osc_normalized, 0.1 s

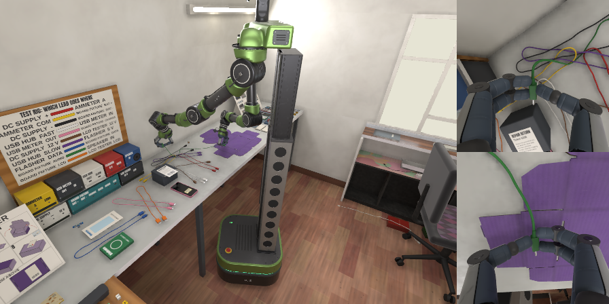R 245 -372 833, -4 -2 -100, -43 -90 3, 5, tips 0 -9 128, 12 12 131, -12 15 130. L 633 -121 943, 32 -15 -93, -87 -43 -23, 5, tips 0 12 128, 12 -10 130, -12 -10 131. Base. Camera 85 1298 1757, 6 -86 -50, -100 -8 2

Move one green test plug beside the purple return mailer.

[-0.003, 0.001, -0.039, -0.004, 0.000, -0.007, 1.00, 0.000, 0.000, 0.000, 0.000, 0.000, 0.000, 0.000, 0.000, 0.000, 0.000, 0.000, 0.000, 0.000, 0.000, 0.000, 1.00, 0.000, 0.000, 0.000, 0.000, 0.000, 0.000, 0.000, 0.000, 0.000, 0.000, 0.000, 0.000]
